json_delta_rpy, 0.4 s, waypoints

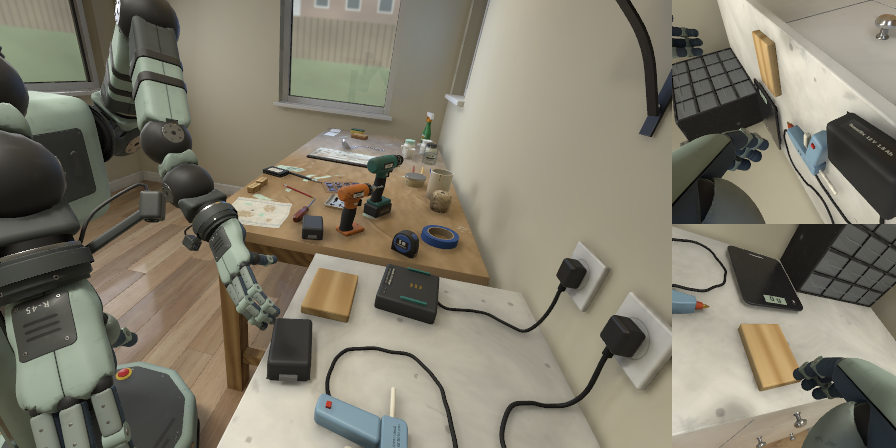R 505 -278 139, 12 23 -97, 63 -77 -11, 81, tips 13 -23 97, 18 101 97, 4 102 98, -10 102 95. L 556 -68 112, 76 26 -59, -30 95 4, 81, tips 12 29 92, 17 -108 92, 3 -107 93, -11 -108 90. Camera 691 -425 416, -14 89 -44, 97 20 10

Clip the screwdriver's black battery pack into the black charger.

{"right": {"position": {"x": 0.6, "y": 0.5, "z": 0.0}, "thumb": {"thumb_x": -0.4, "thumb_y": -0.2, "thumb_z": -0.2}, "index": {"index_x": 0.1, "index_y": 0.4, "index_z": -0.8}, "middle": {"middle_x": 0.0, "middle_y": 0.0, "middle_z": 0.1}, "ring": {"ring_x": -0.1, "ring_y": -0.1, "ring_z": 0.1}}, "left": {"position": {"x": -0.6, "y": -21.1, "z": -20.4}, "rotation": {"roll": 0.5, "pitch": -0.4, "yaw": -0.3}, "thumb": {"thumb_x": 0.1, "thumb_y": -0.1, "thumb_z": 0.1}, "index": {"index_x": 0.1, "index_y": 0.3, "index_z": 0.1}, "middle": {"middle_x": 0.1, "middle_y": 0.2, "middle_z": 0.1}, "ring": {"ring_x": 0.1, "ring_y": 0.4, "ring_z": 0.3}}}
